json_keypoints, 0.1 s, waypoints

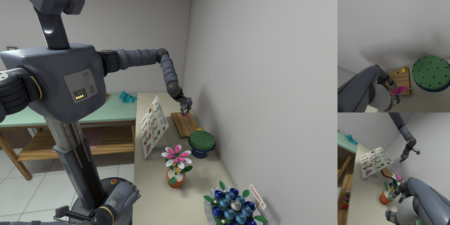R 441 -181 252, 0 42 -91, 0 91 42, 18, tips 15 24 124, 15 70 125, 6 44 74, -10 40 66, -22 39 59. L 476 365 303, -5 5 -100, -46 -89 -3, 5, tips 16 -32 124, 16 -61 126, 6 -44 71, -10 -40 63, -21 -39 57. Base. Camera 664 -408 802, -30 79 -53, 92 38 5
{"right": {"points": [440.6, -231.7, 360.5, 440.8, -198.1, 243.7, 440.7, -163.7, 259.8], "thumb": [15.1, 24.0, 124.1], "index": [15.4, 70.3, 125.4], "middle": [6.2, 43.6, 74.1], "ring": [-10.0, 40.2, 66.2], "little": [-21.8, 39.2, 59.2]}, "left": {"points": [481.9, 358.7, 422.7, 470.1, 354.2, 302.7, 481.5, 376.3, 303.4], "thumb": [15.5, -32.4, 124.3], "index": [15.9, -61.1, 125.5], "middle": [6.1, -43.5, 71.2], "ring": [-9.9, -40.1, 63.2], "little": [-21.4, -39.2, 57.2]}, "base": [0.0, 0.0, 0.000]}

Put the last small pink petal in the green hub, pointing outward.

{"right": {"points": [441.1, -232.0, 360.0, 441.2, -198.1, 243.4, 441.2, -164.2, 259.3], "thumb": [15.2, 24.0, 124.1], "index": [15.3, 70.2, 125.4], "middle": [6.1, 43.6, 74.3], "ring": [-10.2, 40.4, 65.5], "little": [-21.6, 39.1, 59.2]}, "left": {"points": [496.5, 289.8, 442.7, 483.9, 287.1, 322.9, 497.8, 301.5, 322.8], "thumb": [15.8, -35.7, 123.5], "index": [16.3, -57.8, 124.6], "middle": [6.0, -43.3, 71.8], "ring": [-10.0, -40.2, 63.0], "little": [-21.1, -39.2, 57.1]}, "base": [-0.1, 0.0, 0.000]}
